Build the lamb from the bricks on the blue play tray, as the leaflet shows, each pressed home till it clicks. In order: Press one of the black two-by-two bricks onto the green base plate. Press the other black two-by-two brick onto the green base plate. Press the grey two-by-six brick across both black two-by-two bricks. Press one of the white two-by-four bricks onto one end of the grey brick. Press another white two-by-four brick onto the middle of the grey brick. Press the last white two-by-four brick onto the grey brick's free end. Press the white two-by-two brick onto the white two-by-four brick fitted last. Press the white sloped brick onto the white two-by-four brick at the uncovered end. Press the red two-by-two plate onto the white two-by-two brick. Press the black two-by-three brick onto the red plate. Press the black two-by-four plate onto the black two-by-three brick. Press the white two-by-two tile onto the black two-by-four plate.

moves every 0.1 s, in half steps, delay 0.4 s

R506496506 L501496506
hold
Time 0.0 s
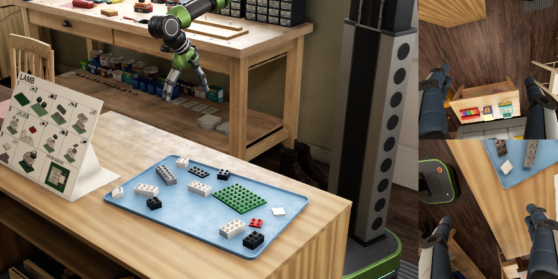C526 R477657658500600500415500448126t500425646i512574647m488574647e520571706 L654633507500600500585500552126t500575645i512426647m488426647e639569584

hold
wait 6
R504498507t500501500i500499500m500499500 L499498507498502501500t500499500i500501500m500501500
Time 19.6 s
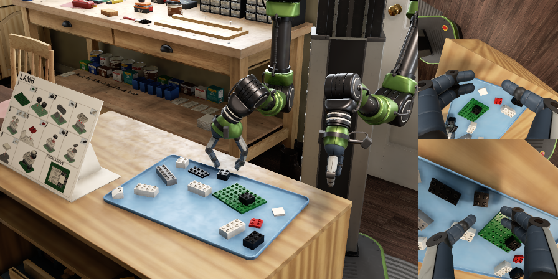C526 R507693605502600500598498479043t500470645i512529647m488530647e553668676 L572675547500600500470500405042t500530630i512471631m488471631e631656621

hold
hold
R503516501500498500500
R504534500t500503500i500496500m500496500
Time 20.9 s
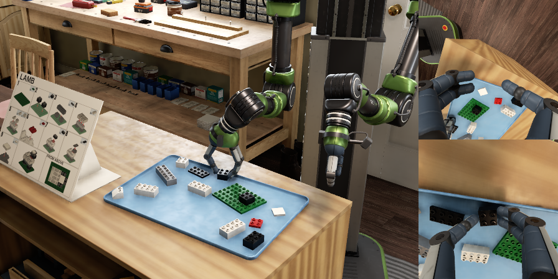C526 R506702608500600501594500466032t500474645i512523647m488524646e555668679 L572675547500600500470500405042t500530630i512471631m488471631e631656621

R505462484500482500500t500525488i500481492m500481492
R510466459501458497500t500526488i500480492m500480493
R514474433503432496500t500525488i500478491m500479492
R518484415502414495500t500524489
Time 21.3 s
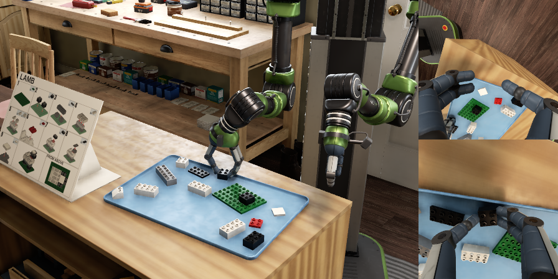C526 R506700608500600500594500467027t500477645i512521647m488522646e554668679 L572675547500600500470500405042t500530630i512471631m488471631e631656621

R518492411500406496500
R518500415499402494500m500478492
R516506424497404495500
R513510443498422496500
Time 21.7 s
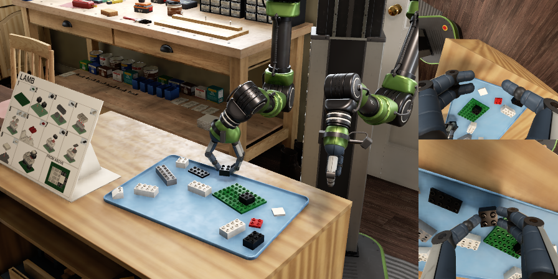C526 R507695600501600501600499492025t500479644i512521646m488522646e552668674 L572675547500600500470500405042t500530630i512471631m488471631e631656621

R508510464496444497500
R503508485497468499500
R503502496
R503500501
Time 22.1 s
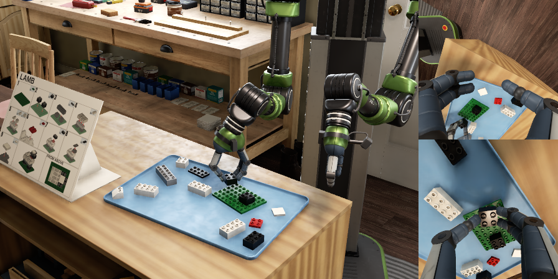C526 R510696586504600503589495545025t500479644i512521646m488522646e551667669 L572675546500600500470500405042t500530630i512471631m488471631e631656621

hold
hold
R502504504
R500510504502500499500
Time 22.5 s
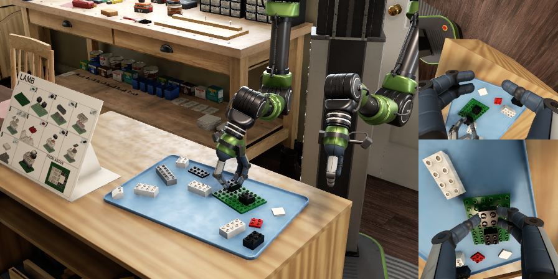C526 R510697583504600503579495561025t500479644i512521646m488522646e551667669 L572675547500600500470500405042t500530630i512471631m488471631e631656621

R500512504
R502510504
R502508504
R504508503
R502512504
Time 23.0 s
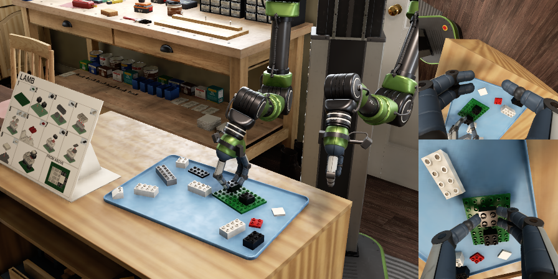C526 R510698583504600503579495561025t500479644i512521646m488522646e551667670 L572675547500600500470500405042t500530630i512471631m488471631e631656621

R502516504
R503524505
R504528507
hold
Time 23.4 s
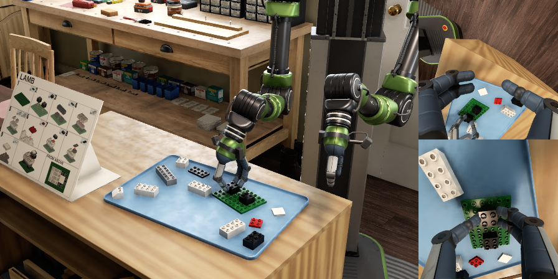C526 R511700584504600504579494561025t500479644i512521646m488522646e551667670 L572675547500600500470500405042t500530630i512471631m488471631e631656621

R504522507
Rt500525490i500479493m500480493 L500500500
hold
hold
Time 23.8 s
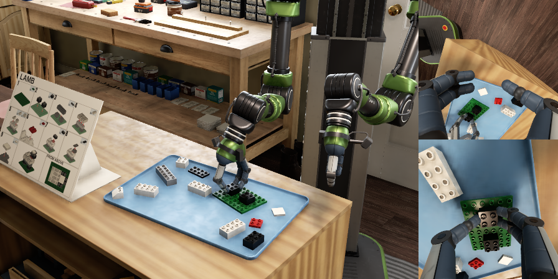C526 R511701584504600503579495562025t500479644i512521646m488521646e551667671 L572675547500600500470500405042t500530630i512471631m488471631e631656621

R503510505t500513496i500489497m500489497
R502502504500500500500t500499500i500499500m500499500
R502500504t500499500i500501500m500501500
R501496502t500498500i500503500m500503500
R501476502t500497500i500504500m500504500
R494454506
